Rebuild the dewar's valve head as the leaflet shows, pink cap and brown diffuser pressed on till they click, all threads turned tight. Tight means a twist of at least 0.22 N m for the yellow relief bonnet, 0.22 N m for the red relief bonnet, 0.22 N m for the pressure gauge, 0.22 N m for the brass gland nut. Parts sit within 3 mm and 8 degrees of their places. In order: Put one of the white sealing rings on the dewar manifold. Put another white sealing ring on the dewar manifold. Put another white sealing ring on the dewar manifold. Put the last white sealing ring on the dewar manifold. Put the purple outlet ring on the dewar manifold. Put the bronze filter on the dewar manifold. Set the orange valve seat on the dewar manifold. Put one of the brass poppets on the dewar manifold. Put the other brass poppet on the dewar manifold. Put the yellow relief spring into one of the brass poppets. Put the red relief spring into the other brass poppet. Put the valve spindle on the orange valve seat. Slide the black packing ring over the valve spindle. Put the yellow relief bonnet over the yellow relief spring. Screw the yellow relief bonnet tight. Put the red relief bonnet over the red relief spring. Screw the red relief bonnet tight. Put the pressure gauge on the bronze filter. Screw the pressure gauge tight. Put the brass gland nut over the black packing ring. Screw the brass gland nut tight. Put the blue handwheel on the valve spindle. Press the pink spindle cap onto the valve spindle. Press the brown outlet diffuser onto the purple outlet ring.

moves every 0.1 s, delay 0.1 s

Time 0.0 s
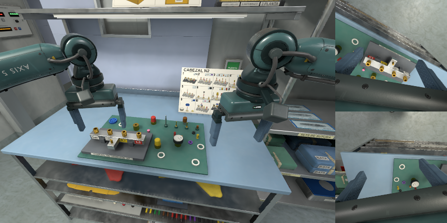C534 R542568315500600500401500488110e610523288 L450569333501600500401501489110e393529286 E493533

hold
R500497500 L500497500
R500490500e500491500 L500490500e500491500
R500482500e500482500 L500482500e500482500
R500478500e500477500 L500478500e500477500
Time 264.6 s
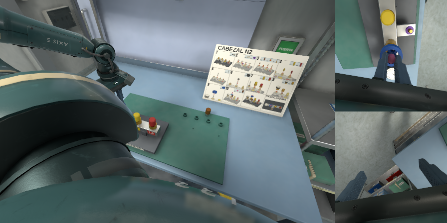C546 R595562245500600499432500574110e613519174 L450600356500600501437501423015e401509311 E547546

hold
hold
L500500500
L500502500500500500510
hold
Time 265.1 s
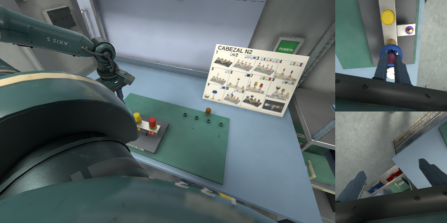C546 R595562245500600500432500574110e613519174 L450599356500600500437500423015e401509311 E547546

hold
hold
L500499499
L500493499
L503486501500500500515
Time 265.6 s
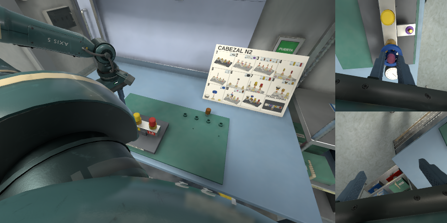C546 R595562245500600500432500574110e613519174 L450600356500600500437500423025e401509311 E547546

L512483503
L524486505
L538496507
L548506510
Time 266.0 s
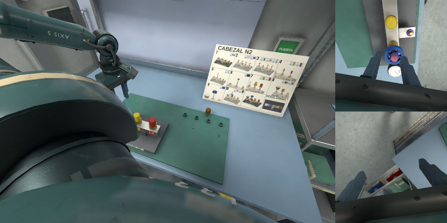C546 R595562245500600500432500574110e613519174 L455594357500600500437500423040e402510313 E547546

L552512511
L552515510
L552516510
L552516510
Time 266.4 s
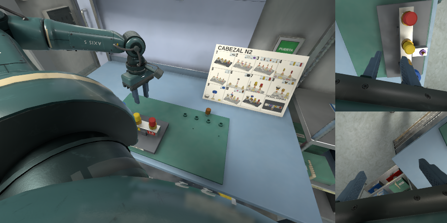C546 R595562245500600500432500574110e613519174 L475597361500600500436500423040e409527330 E547546

L552516510e541569526
L553516509
L552515509
L551516509500500500500
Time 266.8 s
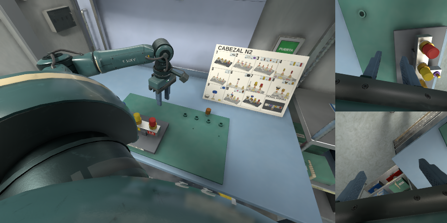C546 R595562245500600500432500574110e613519174 L497604365500600500437500423040e426556341 E547546

L552516509
L552516509
L552515509
L551515510
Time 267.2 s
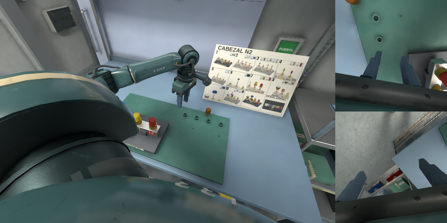C546 R595562245500600500432501574110e613519174 L518610369500600499437499422040e448569345 E547546

L551515510
L549516510
L544515509
L535513507501500500500
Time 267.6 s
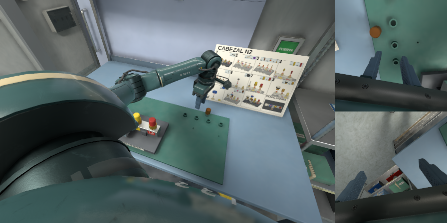C546 R595562245500600500432501574110e613519174 L539616373500600499437499422040e471572345 E547546

L522512505
L511511503
L504508502
hold
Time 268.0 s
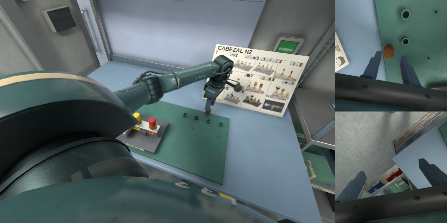C546 R595562245500600500432500574110e613519174 L550621375499600500437499422040e483571343 E547546

hold
hold
L500506501
L500514502
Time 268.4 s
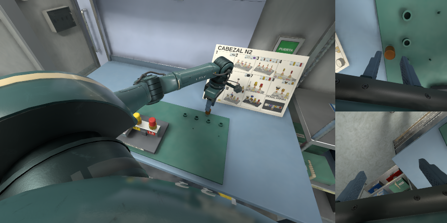C546 R595562245500600500432500574110e613519174 L551622375500600500437500422040e483571343 E547546

L499519502
L499519501
L500516501
L500511500
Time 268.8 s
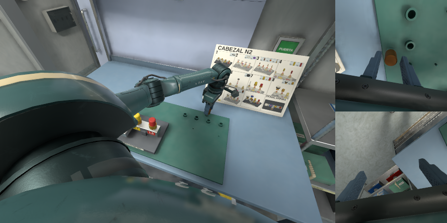C546 R595562245500600500432500574110e613519174 L550630376500600500437500422040e484573342 E547546

L500505500
hold
L500500500
L500500500500500500473
hold
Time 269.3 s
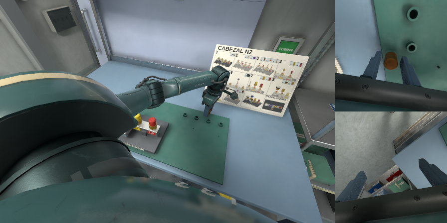C546 R595562245500600500432500574110e613519174 L550632376500600500437500422040e484574341 E547546

hold
hold
hold
hold
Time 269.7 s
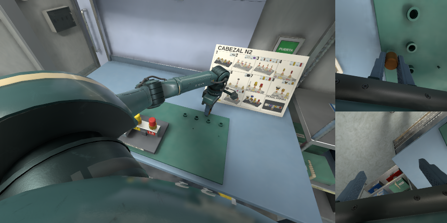C546 R595562245500600500432500574110e613519174 L550632376500600500437500422024e484574341 E547546

L499496499
L497489499
L488482496
L474478491e466503506
L462478486
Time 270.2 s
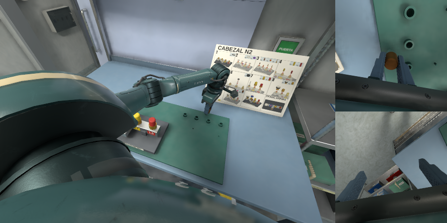C546 R595562245500600500432500574110e613519174 L548628375500600500437500422024e481573342 E547546

L455478484
L453479482499500500500
L453479482
L452479482
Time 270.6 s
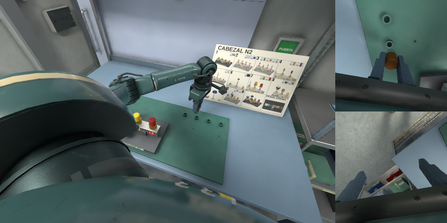C546 R595562245500600500432500574110e613519174 L531618369500600501437501422024e460573345 E547546

L452479482
L452479482
L453479483
L453479483
